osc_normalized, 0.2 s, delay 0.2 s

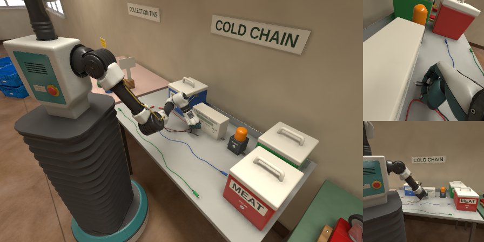R 318 -569 40, 29 -19 -94, -74 -67 -9, 1, tips 13 35 106, 19 56 108, 6 45 63, -10 43 55, -22 42 50. Base. Camera -613 -629 771, 79 14 -60, 20 -98 4

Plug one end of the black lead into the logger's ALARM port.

[-0.014, 0.006, 0.001, 0.045, 0.056, -0.069, 1.00, 0.000, 0.000, 0.000, 0.000, 0.000, 0.000, 0.000, 0.000, 0.000, 0.000, 0.000, 0.000, 0.000, 0.000, 0.000, 0.000, 0.000, 0.000]
